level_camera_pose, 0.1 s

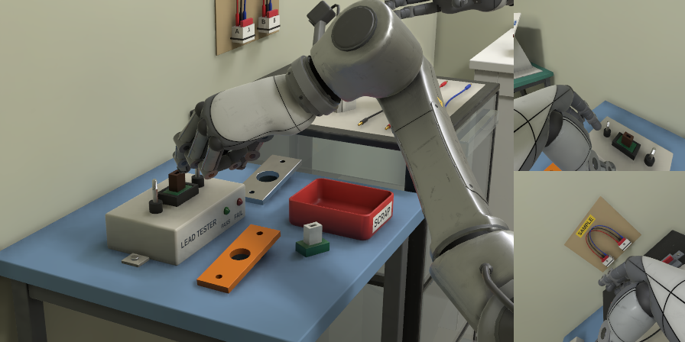R 249 213 1300, -67 11 -73, -72 14 68, 104, tips 9 -10 133, 25 112 135, 7 113 135, -11 113 131. L -52 331 915, -31 79 53, 90 6 44, 32, tips 13 -17 134, 16 -84 136, 7 -47 80, -11 -43 71. Camera 443, 0 35 94, 100 1 0
R562553575433511427428514568104t500500500i500500500m500500500r500500500 L487583479469579553590506544032t500500500i500500500m500500500r500500500

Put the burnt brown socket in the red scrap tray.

L485581482459577550581505558032r500500499
